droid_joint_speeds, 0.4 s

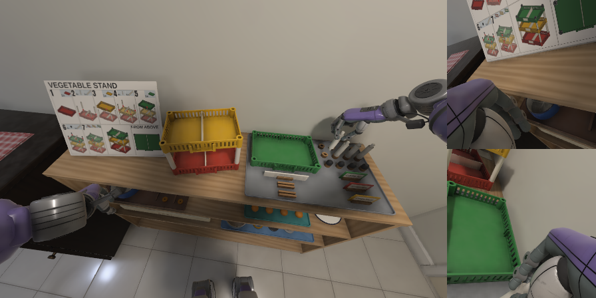R joints 70 73 -61 66 115 -62 -61, 475 -473 127, 0 0 -100, 73 68 0, 7, tips 15 35 124, 24 53 125, 6 61 125, -10 42 58. L joints 74 84 -103 137 17 -77 114, 305 345 42, 0 0 -100, -77 -64 0, 26, tips 15 -26 124, 24 -67 125, 6 -67 126, -10 -40 66. Torso joints 517. Base. Head -4 50. Camera 107 -6 528, 64 -5 -76, -7 -100 0

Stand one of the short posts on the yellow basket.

[0.26, 0.08, 0.11, 0.17, -0.17, -0.28, 0.32, 1.00, 0.000, 0.000, 0.000, 0.000, 0.000, 0.000, 0.000, 0.000, 0.000, 0.000, 0.000, 0.000, 0.00, 0.00, 0.00, 0.00, 0.00, 0.00, 0.00, 0.73, 0.000, 0.000, 0.000, 0.000, 0.000, 0.000, 0.000, 0.000, 0.000, 0.000, 0.000, 0.000, 0.000, 0.000, 0.000, 0.000, 0.00, 0.00]
